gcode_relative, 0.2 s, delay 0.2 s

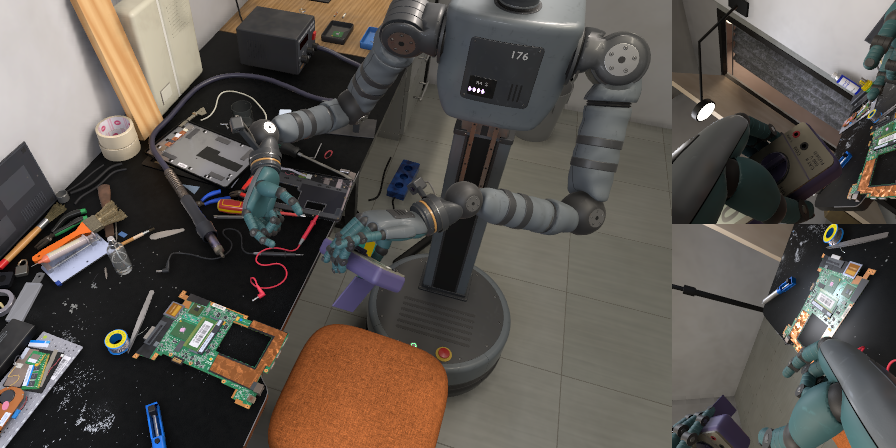R 417 -311 167, 53 85 0, 72 -44 -54, 42, tips 15 7 125, 15 84 125, 6 43 75, -10 40 66, -22 39 60. L 485 -163 196, 65 -38 -66, -30 67 -68, 57, tips 20 -8 126, 23 -86 128, 3 -72 130, -13 -75 122, -38 -123 85. Camera 1020 -11 907, -64 -21 -74, -32 95 1

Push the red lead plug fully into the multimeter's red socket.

T1 G91 G1 X0.7 Y-5.7 Z-5.7 A-6.4 B1.6 C-0.4 S17.6
T1 M100 (thumb) 0.0 7.0 0.1
T1 M100 (index) 0.0 -7.8 0.0
T2 G91 G1 X0.0 Y5.5 Z0.7 A0.0 B0.0 C0.0 S41.9
